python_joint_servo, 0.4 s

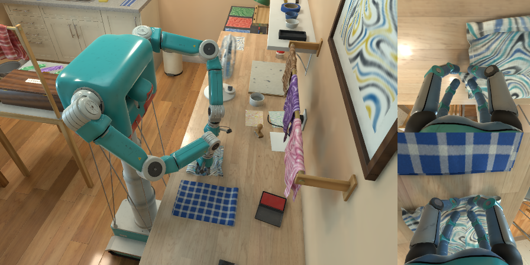R joints 40 7 -49 69 43 -95 -83, 398 -57 931, -18 0 -98, -70 70 13, 23, tips 0 -18 123, 18 0 123, 0 18 123, -18 0 123. L joints 80 27 -119 84 99 -44 -158, 395 147 931, -14 -1 -99, 71 -69 -10, 24, tips 0 19 123, 19 0 123, 0 -19 123, -19 0 123. Torso joints 679. Base. Camera 582 -909 2011, -16 71 -69, 98 22 -1
right.servo_j([0.701, 0.125, -0.853, 1.203, 0.750, -1.663, -1.454])
right.gripper.move(0.023)
right.move_thumb(0.000, -0.018, 0.123)
right.move_index(0.018, 0.000, 0.123)
right.move_middle(0.000, 0.018, 0.123)
right.move_ring(-0.018, 0.000, 0.123)
left.servo_j([1.405, 0.474, -2.085, 1.458, 1.735, -0.767, -2.750])
left.gripper.move(0.024)
left.move_thumb(0.000, 0.019, 0.123)
left.move_index(0.019, 0.000, 0.123)
left.move_middle(0.000, -0.019, 0.123)
left.move_ring(-0.019, 0.000, 0.123)
torso.move(0.679)
base.move(0.000, 0.000, 0.000)

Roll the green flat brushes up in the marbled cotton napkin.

right.servo_j([0.693, 0.164, -0.872, 1.310, 0.680, -1.635, -1.407])
right.gripper.move(0.029)
right.move_thumb(0.000, -0.021, 0.123)
right.move_index(0.021, 0.000, 0.123)
right.move_middle(0.000, 0.021, 0.123)
right.move_ring(-0.021, 0.000, 0.123)
left.servo_j([1.462, 0.485, -2.128, 1.522, 1.619, -0.706, -2.616])
left.gripper.move(0.030)
left.move_thumb(0.000, 0.022, 0.123)
left.move_index(0.022, 0.000, 0.123)
left.move_middle(0.000, -0.022, 0.123)
left.move_ring(-0.022, 0.000, 0.123)
torso.move(0.677)
